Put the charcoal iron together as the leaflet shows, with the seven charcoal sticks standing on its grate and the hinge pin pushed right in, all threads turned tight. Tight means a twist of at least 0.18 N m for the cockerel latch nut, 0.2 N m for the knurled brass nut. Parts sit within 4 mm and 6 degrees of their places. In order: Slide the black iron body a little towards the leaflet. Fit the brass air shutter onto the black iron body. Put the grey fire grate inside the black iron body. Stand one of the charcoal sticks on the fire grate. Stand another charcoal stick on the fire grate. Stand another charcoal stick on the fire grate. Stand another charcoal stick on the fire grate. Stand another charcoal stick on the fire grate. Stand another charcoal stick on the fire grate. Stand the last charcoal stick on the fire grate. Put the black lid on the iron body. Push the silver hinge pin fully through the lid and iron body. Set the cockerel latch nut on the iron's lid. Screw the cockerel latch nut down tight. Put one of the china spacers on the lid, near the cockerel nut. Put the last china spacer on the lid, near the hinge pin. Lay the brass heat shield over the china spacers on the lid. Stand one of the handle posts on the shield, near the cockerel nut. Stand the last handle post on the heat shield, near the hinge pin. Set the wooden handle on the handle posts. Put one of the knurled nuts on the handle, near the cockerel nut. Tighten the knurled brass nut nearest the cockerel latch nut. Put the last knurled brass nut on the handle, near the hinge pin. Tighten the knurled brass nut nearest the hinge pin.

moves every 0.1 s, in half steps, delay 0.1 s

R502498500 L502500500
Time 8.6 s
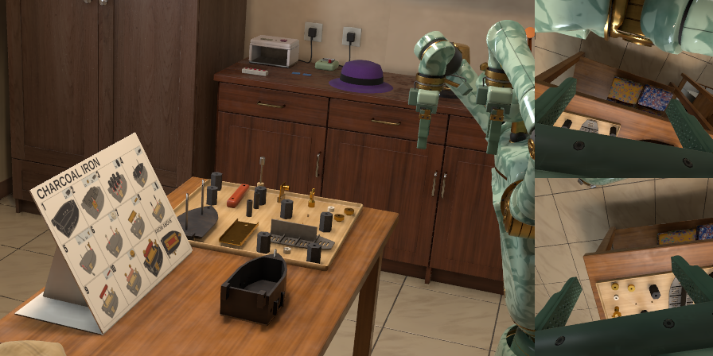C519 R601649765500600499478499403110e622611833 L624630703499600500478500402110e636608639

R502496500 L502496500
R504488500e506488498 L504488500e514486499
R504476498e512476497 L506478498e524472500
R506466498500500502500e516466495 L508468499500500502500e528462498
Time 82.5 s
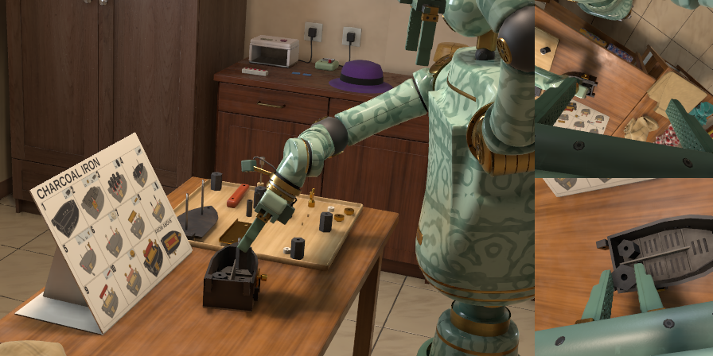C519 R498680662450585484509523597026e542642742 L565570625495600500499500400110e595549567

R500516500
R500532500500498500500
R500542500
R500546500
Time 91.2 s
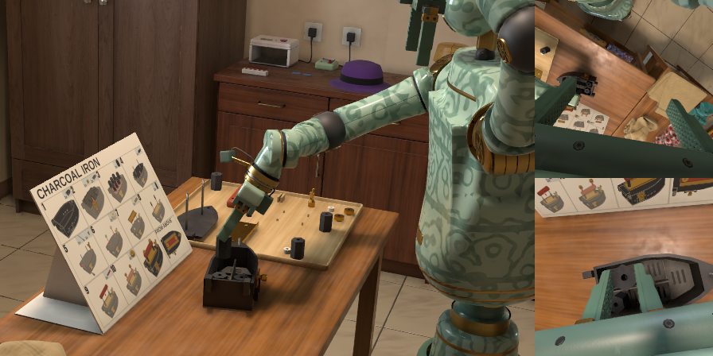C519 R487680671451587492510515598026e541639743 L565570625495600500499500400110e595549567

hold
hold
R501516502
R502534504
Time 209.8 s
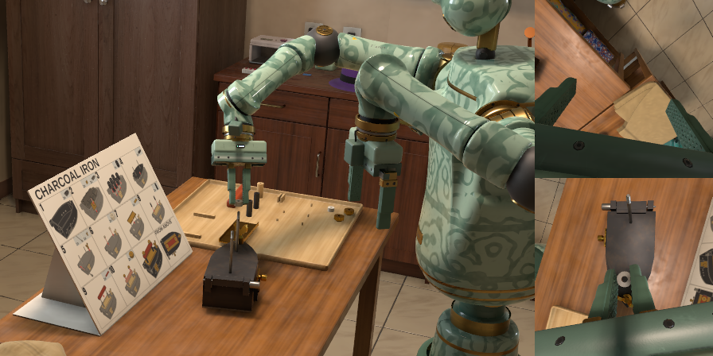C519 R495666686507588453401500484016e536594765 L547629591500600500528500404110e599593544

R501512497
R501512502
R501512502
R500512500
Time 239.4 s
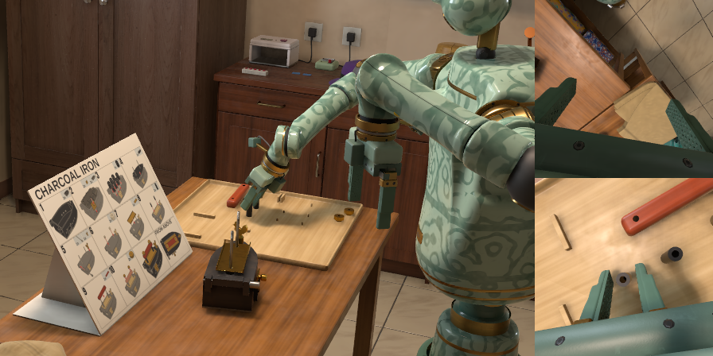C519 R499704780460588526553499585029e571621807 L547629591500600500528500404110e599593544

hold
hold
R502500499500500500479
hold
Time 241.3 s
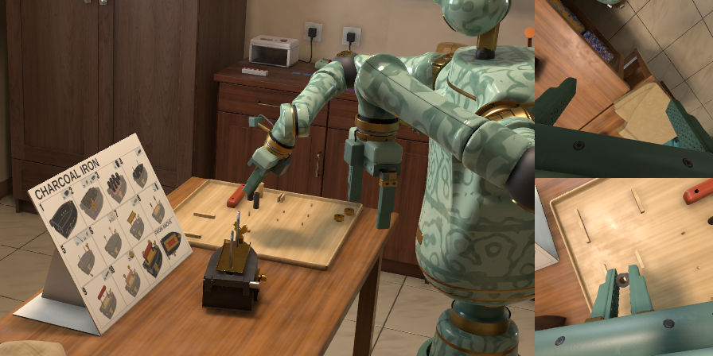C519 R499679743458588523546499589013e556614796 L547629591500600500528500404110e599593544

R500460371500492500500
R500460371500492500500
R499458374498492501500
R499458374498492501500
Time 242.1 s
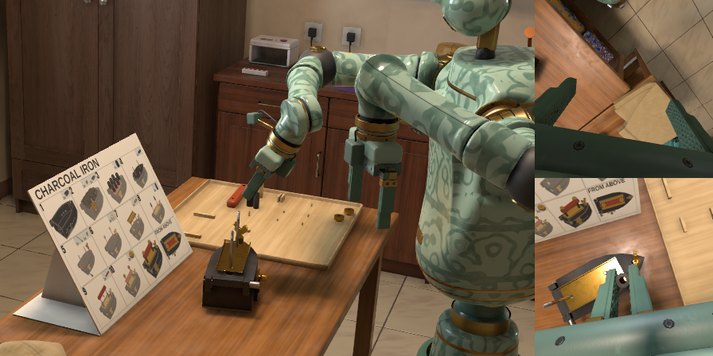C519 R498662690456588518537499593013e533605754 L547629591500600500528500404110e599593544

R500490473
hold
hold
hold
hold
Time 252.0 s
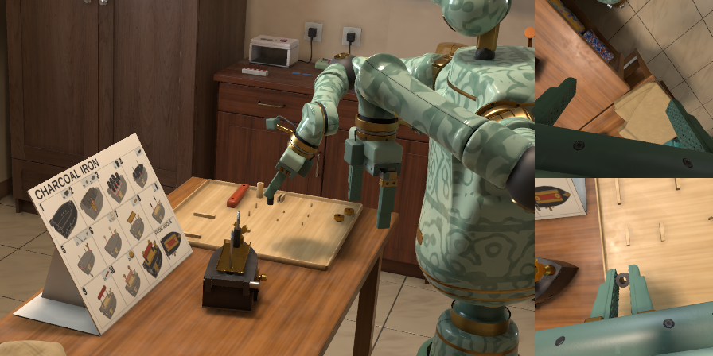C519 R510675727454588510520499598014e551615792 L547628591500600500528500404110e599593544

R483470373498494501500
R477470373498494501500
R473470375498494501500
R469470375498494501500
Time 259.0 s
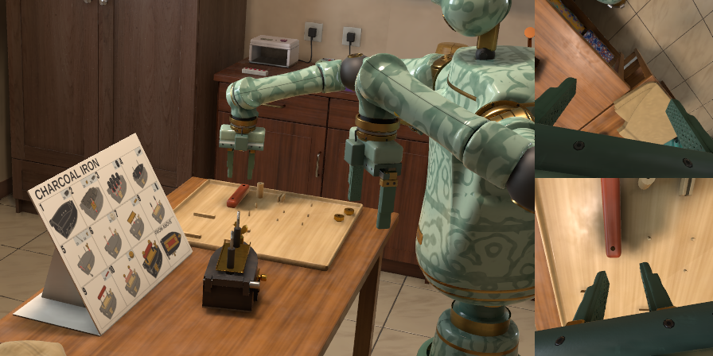C519 R493689793501600504600499492039e562617802 L547628591500600500528500404110e599594544

R499544582494528501500
R498548543496514500500
R499536512
R500516500503500501500
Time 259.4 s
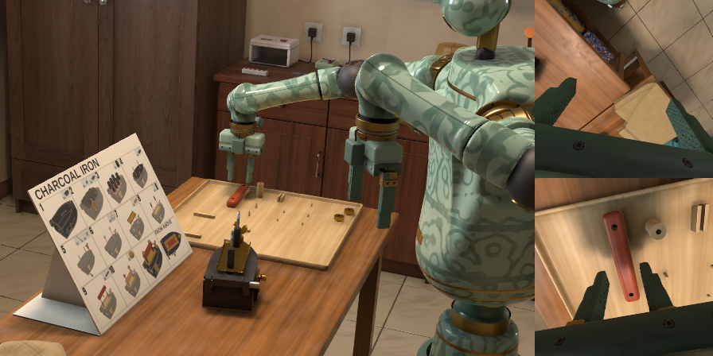C519 R493698808502600498597498475039e561621800 L547628591500600500528500404110e599594544

hold
hold
hold
R498512496
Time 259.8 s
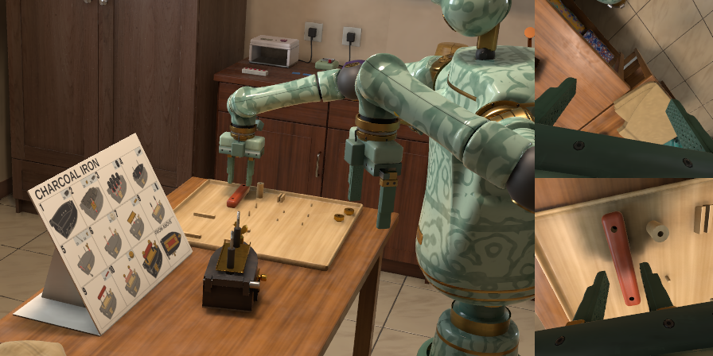C519 R493699808501600500597499475039e561622800 L547628591500600500528500404110e599594544

R497526493501500502500
R497534493
R500536496501500502500
R500532500
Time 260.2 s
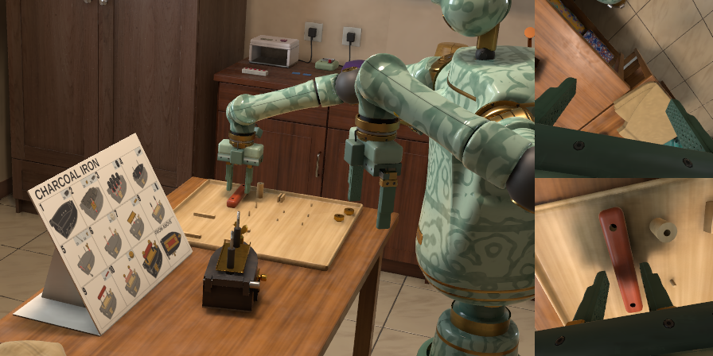C519 R492705806501600500597499475039e560625798 L547629591500600500528500404110e599594544

R500526500
R500514500
hold
hold
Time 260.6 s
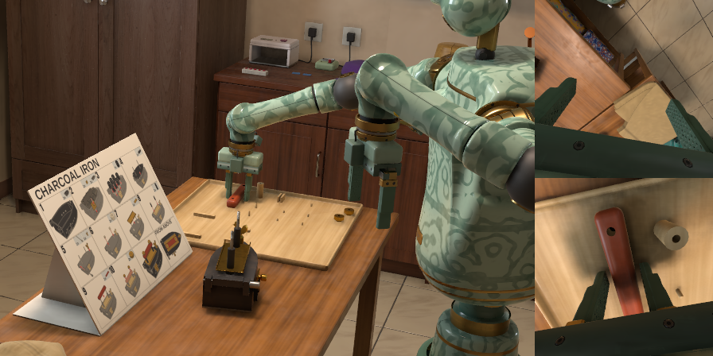C519 R492710806500600500597500475039e559628796 L547629591500600500528500404110e599594544

R502500499500500500474
hold
hold
hold
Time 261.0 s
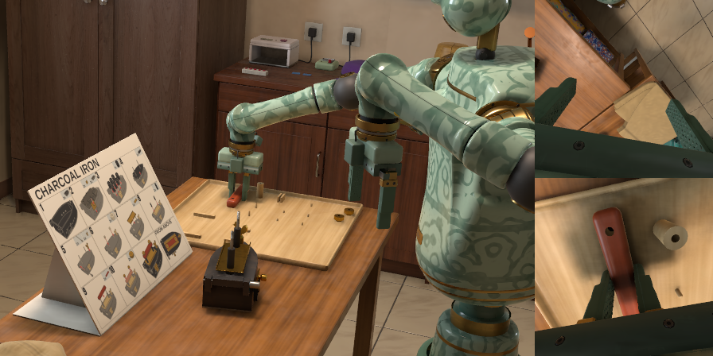C519 R492710806500600500597500475024e559628796 L547629591500600500528500404110e599594544

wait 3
R499476498
R498450492
R493428466
R484422434498498501500
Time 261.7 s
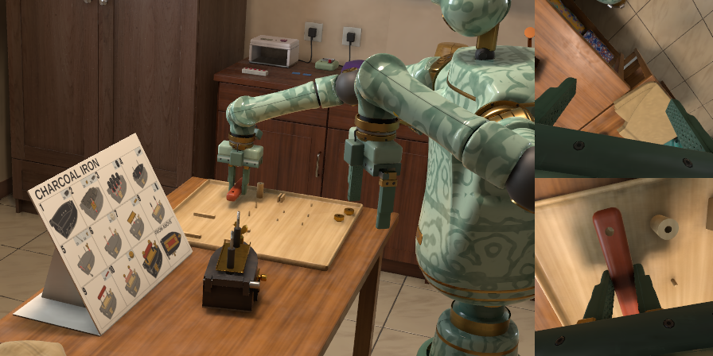C519 R492703805500600500597500475024e560625798 L547628591500600500528500404110e599594544

R475438406e479468492
R467460385499496498500
R465470377499494498500
R468470373
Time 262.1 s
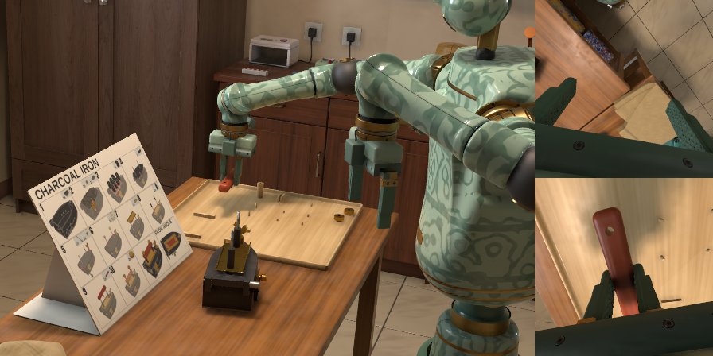C519 R486691784500600500597500478024e557619797 L547628591500600500528500404110e599593544

R474468375499496498500
R478470375499494498500
R482470374
R486470374498496501500e461482441
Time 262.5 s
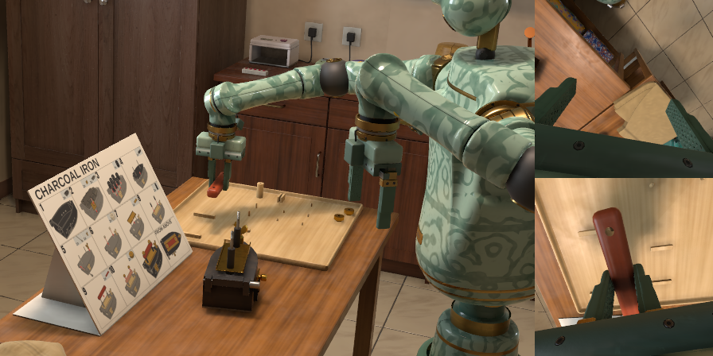C519 R480685757501600500598499481024e548617786 L547629591500600500528500404110e599594544

R492468373498494501500
R497468373
R501470373500496500500
R504470374500496500500
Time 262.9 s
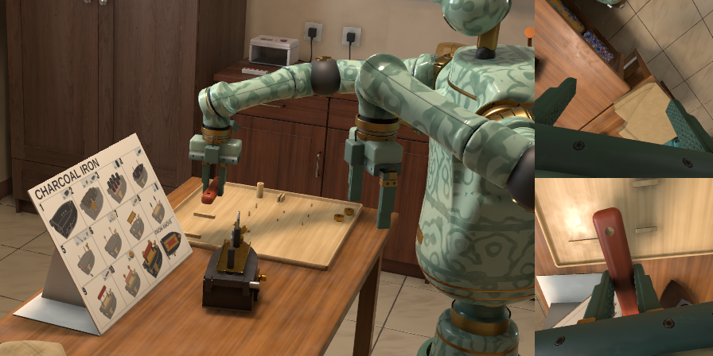C519 R479678730500600500599500484024e540614773 L547629591500600500528500404110e599593544

R511470375499496498500
R516468375497494499500
R520468375498494501500
R524470375500496500500e489476412
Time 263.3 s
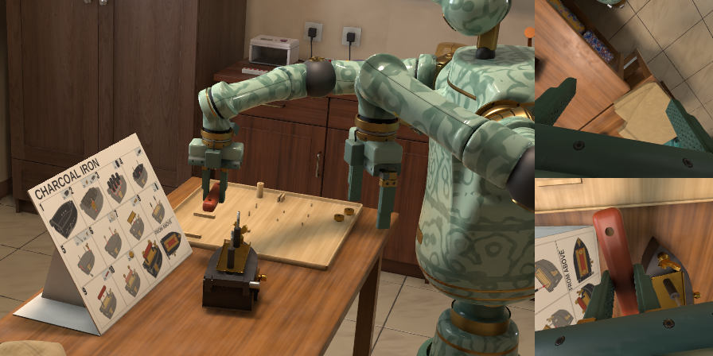C519 R481672703501600500599499488024e534611756 L547629591500600500528500404110e599593544

R524472380500496500500
R522472389
R518478416498496501500
R513486445
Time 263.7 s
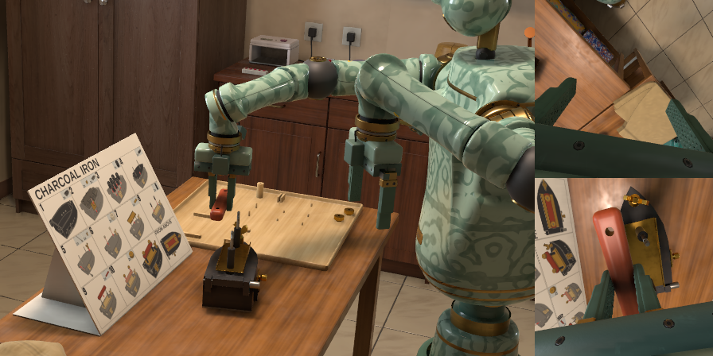C519 R486666678501600500599499490024e533607736 L547629591500600500528500404110e599593544

R507494472
hold
R500498500
hold
R503498501
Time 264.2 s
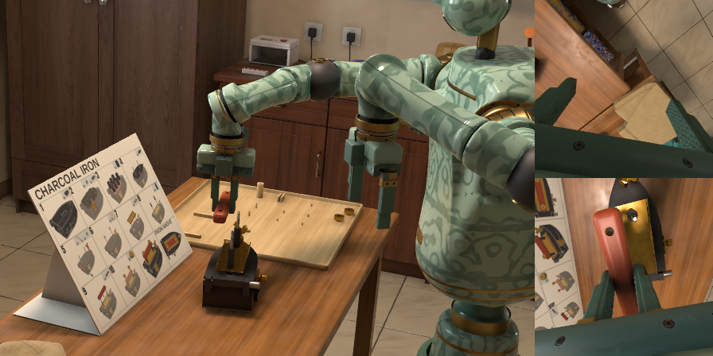C519 R487665673500600499600499491024e533606730 L547629591500600500528500404110e599593544

R515502499
R528508498
R530510499
R529508500
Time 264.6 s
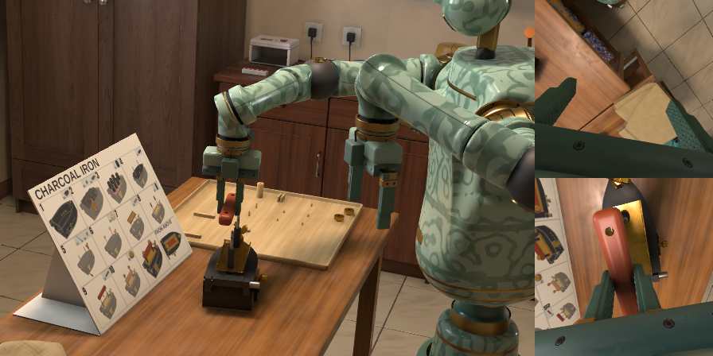C519 R491666673500600499600500491024e533606732 L547629591500600500528500404110e599593544

R518510500
R507512501
R500512500
R500510500
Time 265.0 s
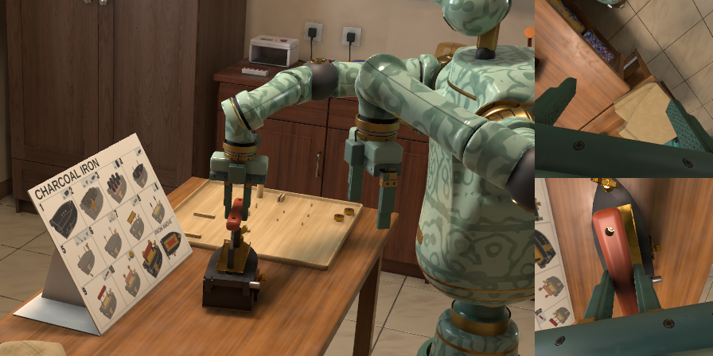C519 R494669673500600500600500491024e533608735 L547629591500600500528500404110e599593544

R500510500
R500512500
R502520499
R503526501
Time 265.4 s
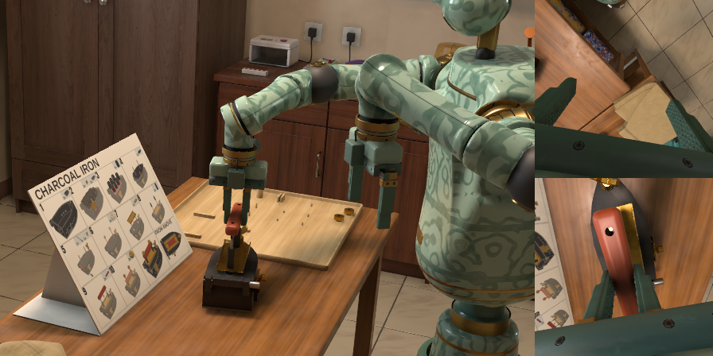C519 R494672673500600499600499491024e533609734 L547629591500600500528500404110e599593544

R501528502
R500526500
R500520500
R500514500
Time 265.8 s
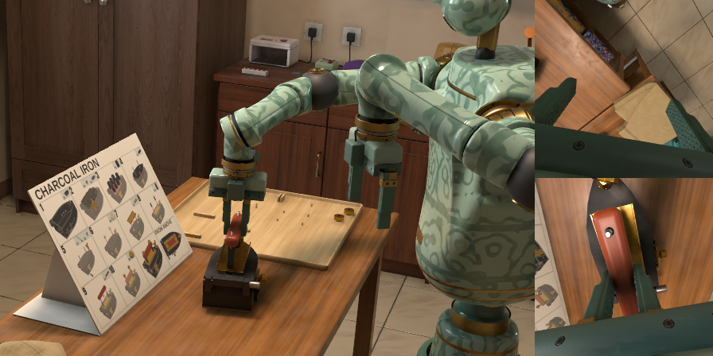C519 R494678673501600500600499491024e533613734 L547629591500600500528500404110e599593544

R501508502
hold
R500502500500500500500
hold
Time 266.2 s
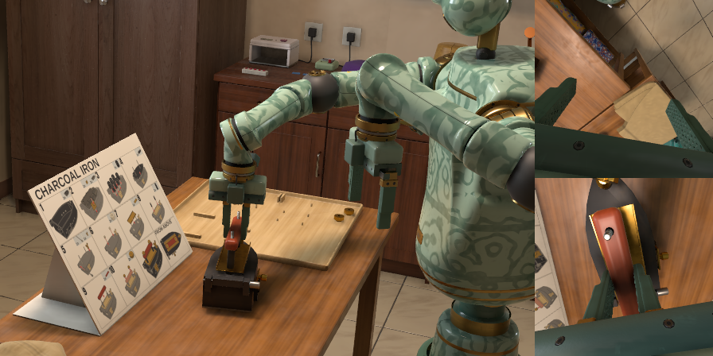C519 R494679673500600500600500491024e534614733 L547628591500600500528500404110e599593544

hold
R503500501500500500513
hold
R500500500
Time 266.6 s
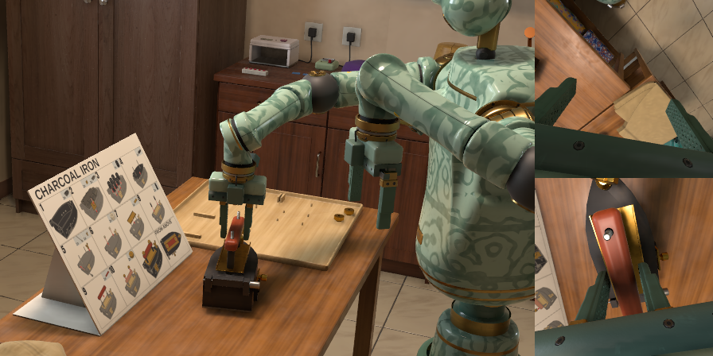C519 R494679673501600501600499491037e534614733 L547629591500600500528500404110e599593544

hold
R502496499
R502476499
R504452503
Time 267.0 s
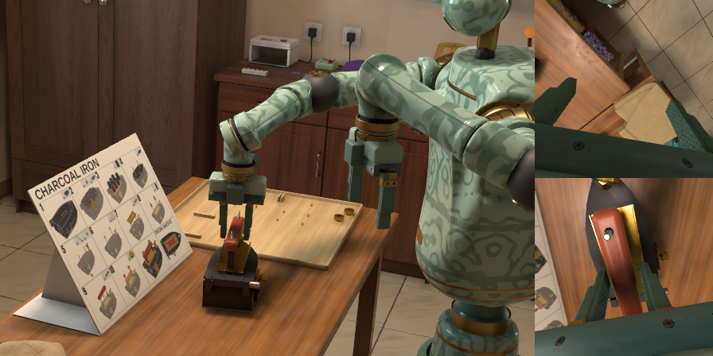C519 R494679673501600500600499491037e534614733 L547629591500600500528500404110e599593544

R510428517500502500500
R522420536502508499503
R541454567505514497500
R557500592509518496500
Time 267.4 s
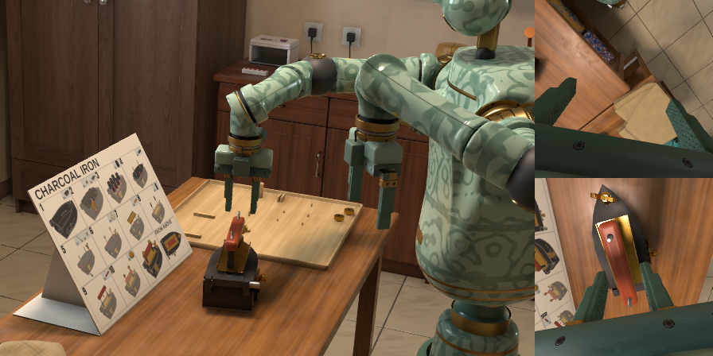C519 R497664678500600501599500487040e532606739 L547629591500600500528500404110e599593544

R566528606511520495500
R566536606510520493500
R566538606510520493500
R566538606511520495500
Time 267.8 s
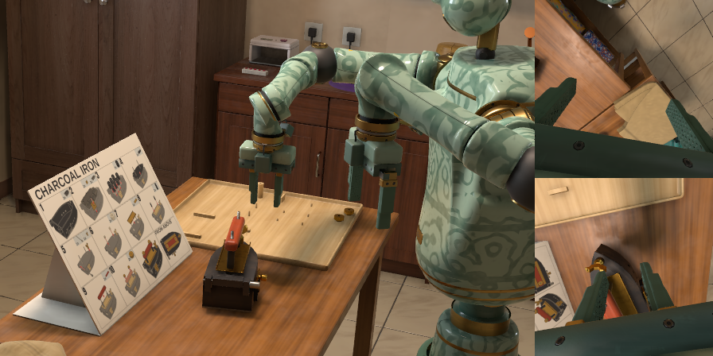C519 R510670700503600508596499473040e535604760 L547629591500600500528500404110e599594544

R566538606510520493500
R566538606510520493500
R566538606510522493500
R566538606510522493500
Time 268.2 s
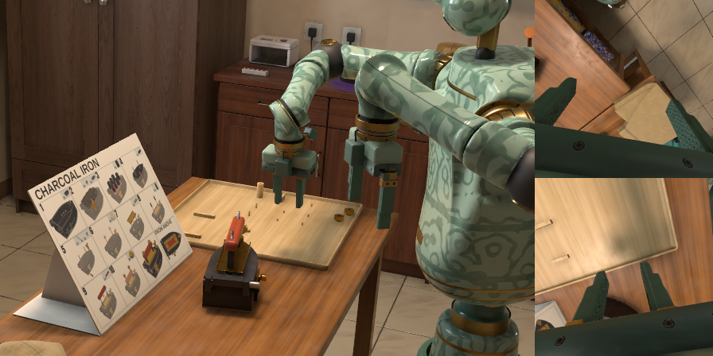C519 R523678722507599514591499459040e542605779 L547629591500600500528500404110e599594544

R568538605510520493500
R568538605508520494500
R568538605507520492500
R568538605509520491500
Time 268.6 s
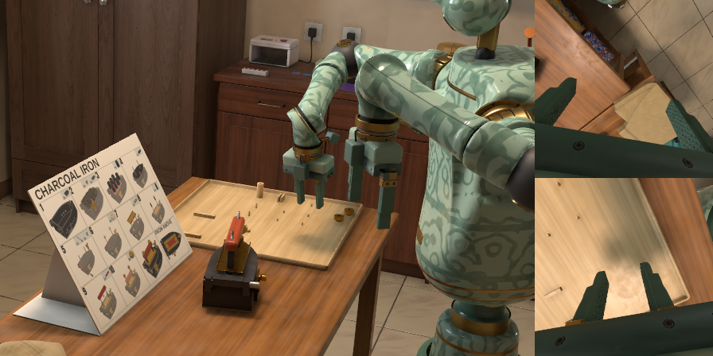C519 R537686745514598517584498446040e555607796 L547629591500600500528500404110e599594544

R565538604509520491500
R565538604508520494500
R563536599508520494500
R558530590508518494500
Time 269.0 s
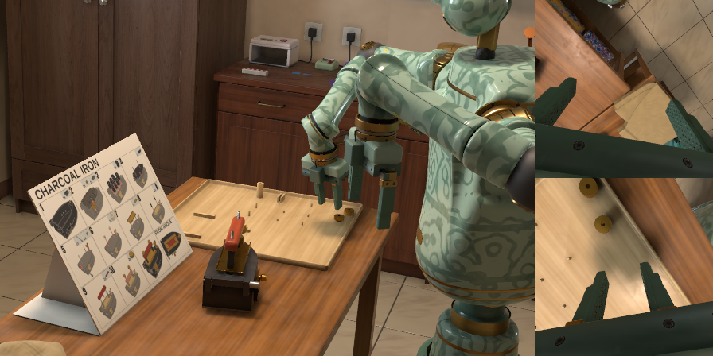C519 R551694767522596520575497434040e573610810 L547629591500600500528500404110e599594544

R544524570506514495500
R529516546505508496500
R513506523
hold
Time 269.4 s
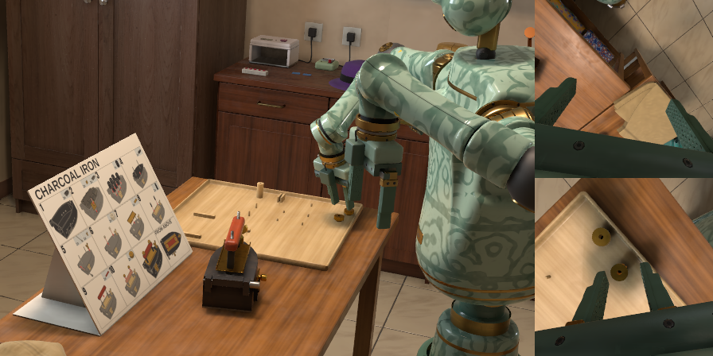C519 R559698780527594521569497427040e586611816 L547628591500600500528500404110e599594544

R502500499
hold
R500500500500502500500
R495500504
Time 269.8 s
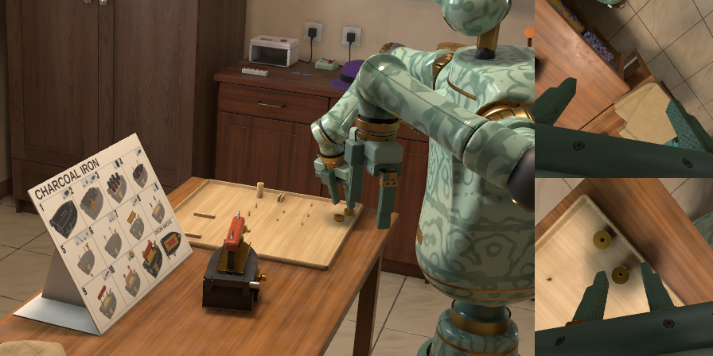C519 R560698780527594522569497427040e587611816 L547628591500600500528500404110e599593544

R491506509
R493522508
R497536504
R500542500
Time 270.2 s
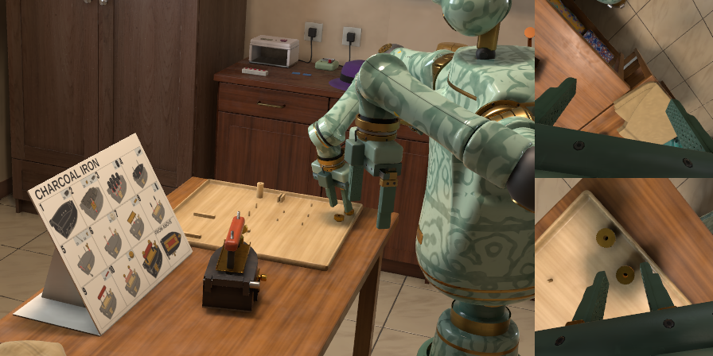C519 R558702781527594521568497427040e586612816 L547628591500600500528500404110e599593544

R500538500
R501522502
hold
hold
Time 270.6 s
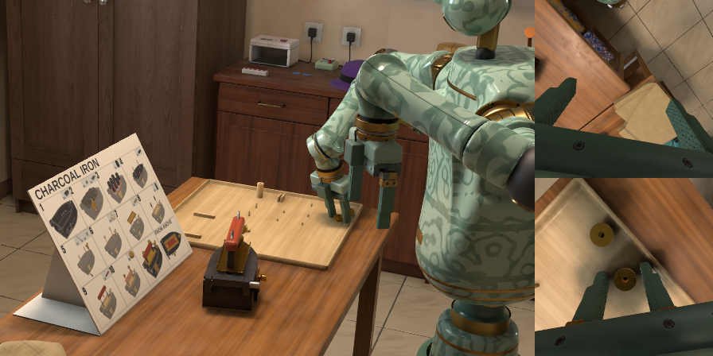C519 R558708781527594521568497427040e583614814 L547628591500600500528500404110e599593544

hold
R500500500501500502472
hold
hold
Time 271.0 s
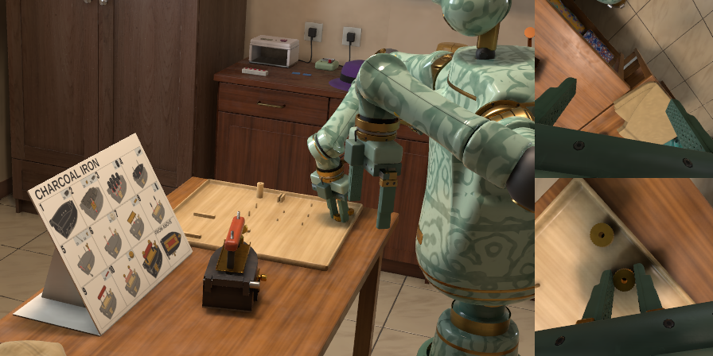C519 R558708781527594522568498427025e583614814 L547629591500600500528500404110e599593544

hold
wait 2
R502476499
R500450496500498500500
R490424483500494500500
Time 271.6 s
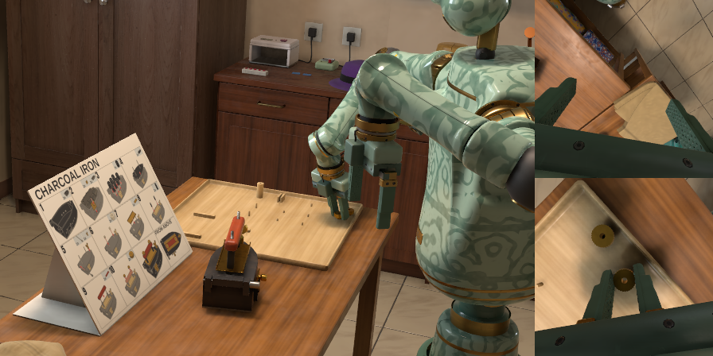C519 R558705781526594522568498427024e584614815 L547629591500600500528500404110e599593544

R478410464499488498500e483468497
R460424435501476497500
R443448410502466499500
R436462398502462499500
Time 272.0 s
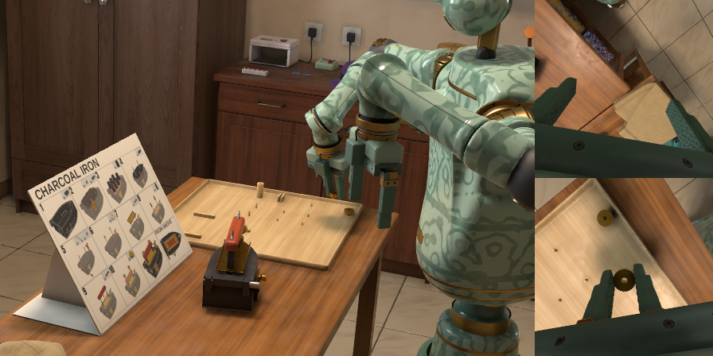C519 R552689771523594525577498437024e580608814 L547628591500600500528500404110e599593544

R435466396500462500500
R435470396499462503500
R434470394499462503500
R434470394499462503500
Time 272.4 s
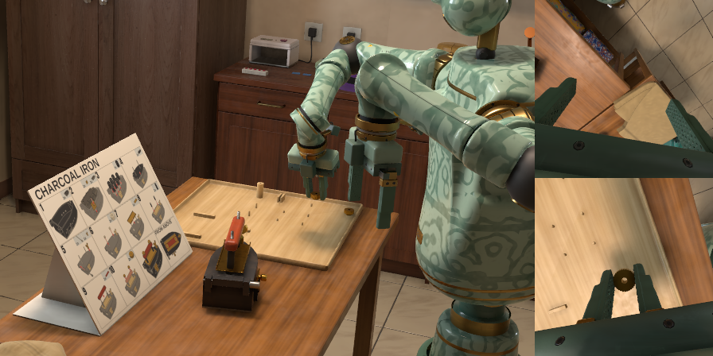C519 R538682749515594531592498461024e556606798 L547628591500600500528500404110e599593544

R434470394499460503500
R434470394499460503500
R432470395499462503500
R432470395499462503500
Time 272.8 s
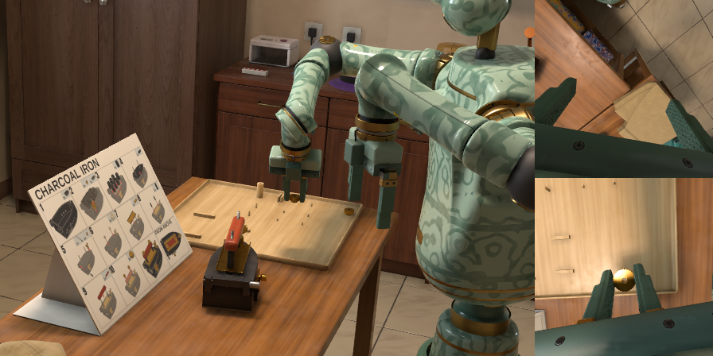C519 R523676726505594534599499489024e541603777 L547628591500600500528500404110e599593544

R432470395499460503500
R431470393499460503500
R432470395499462503500e484514401
R434472399499462503500
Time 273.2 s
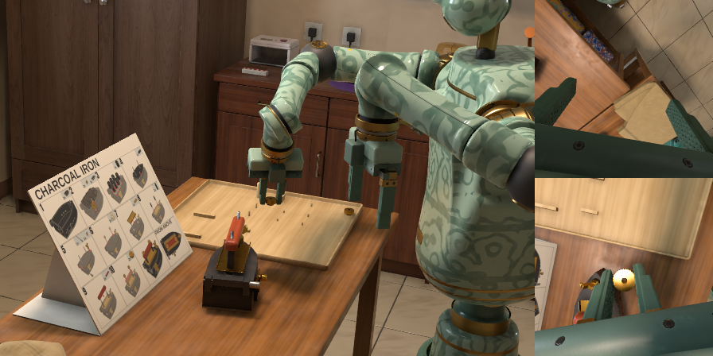C519 R509670703495594534598498517024e534602755 L547628591500600500528500404110e599593544

R440474407498466505500
R453480429498474505500
R467486454499482503500
R482494480499490503500
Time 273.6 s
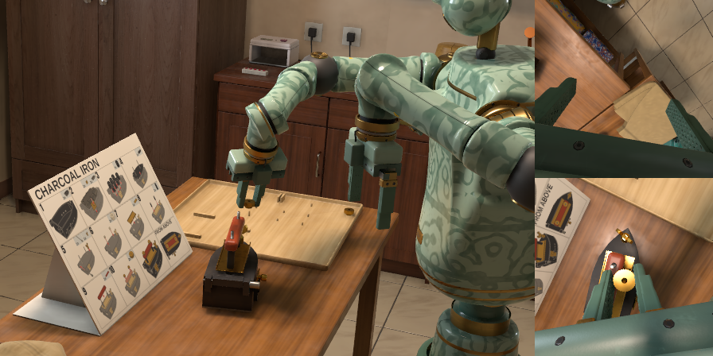C519 R498665684487594532592499538024e533604736 L547629591500600500528500404110e599593544

R494498496
hold
hold
hold
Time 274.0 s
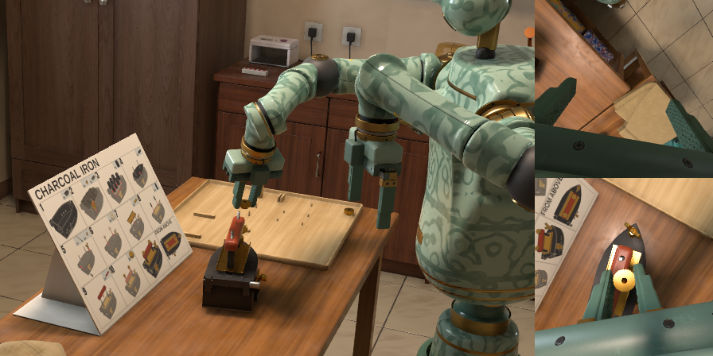C519 R497665683485594531591501541024e533605733 L547629591500600500528500404110e599593544

hold
R499500503
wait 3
R496500506
R492504515
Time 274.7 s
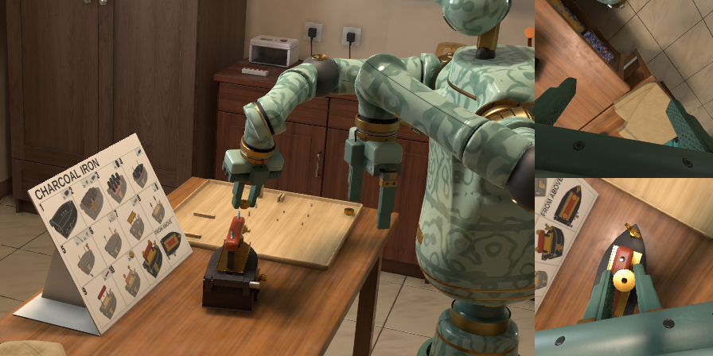C519 R496665683486594531591501541024e533605733 L547629591500600500528500404110e599593544

R488506521
R489506523
R493508517
R497510508
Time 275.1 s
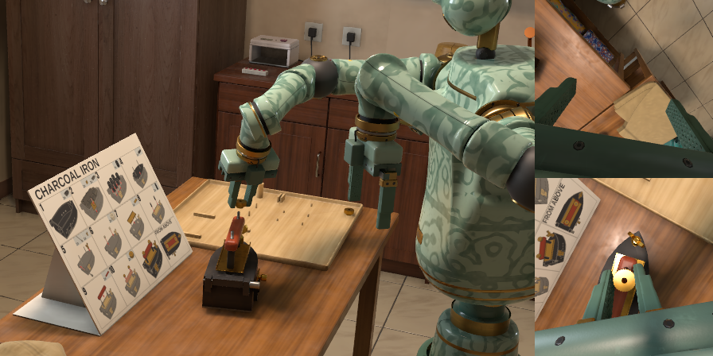C519 R494666687486594531591500541024e533606736 L547629591500600500528500404110e599593544

R499512503
R500512500
R500510500
R501512502
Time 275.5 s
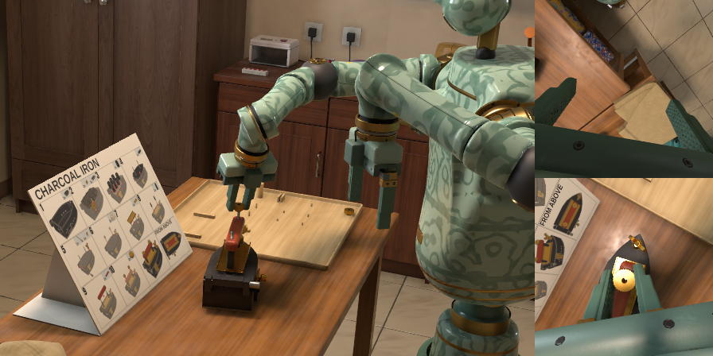C519 R494669688486594531591500541024e533608736 L547629591500600500528500404110e599593544

R501516502500500500500
R500516500
R500510500
hold
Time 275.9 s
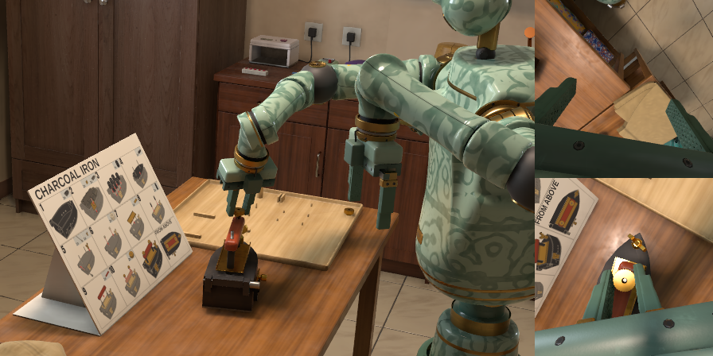C519 R494672688486594531591500541024e533610736 L547629591500600500528500404110e599593544

hold
hold
R500500500500500500500
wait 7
R500500500500500500515
hold
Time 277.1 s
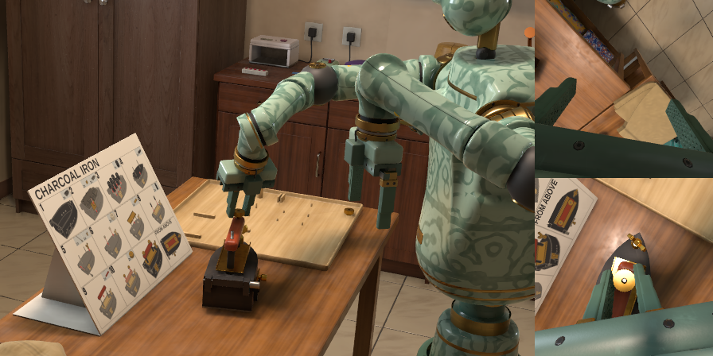C519 R494672688486594531591500541024e533610736 L547628591500600500528500404110e599593544

hold
hold
R502498499500498500500
R500500500497488499500
R500502500494472496500
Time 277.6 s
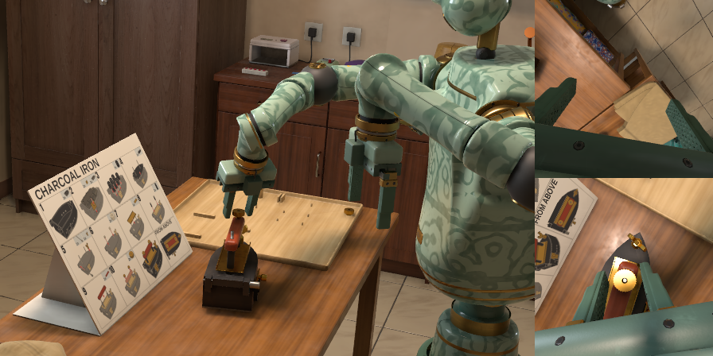C519 R494672688486594531591500541039e533610736 L547629591500600500528500404110e599593544

R500502500492454493500
R499500498489440490500
R500498496487424486500
R503498496486412485500
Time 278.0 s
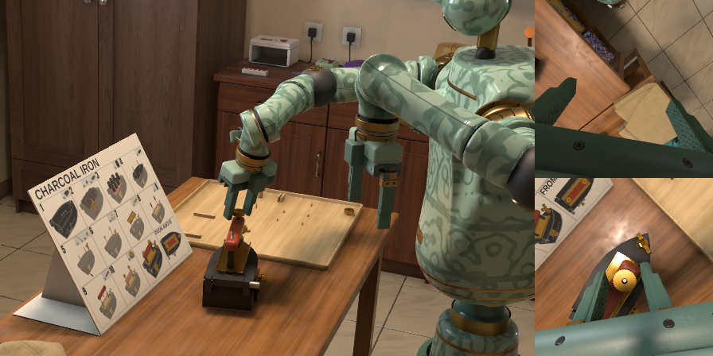C519 R494672687483596520574498568039e533614742 L547629591500600500528500404110e599593544

R503500496489408481500
R504500498494408478500
R504500498499406479500
R504500500499406483500
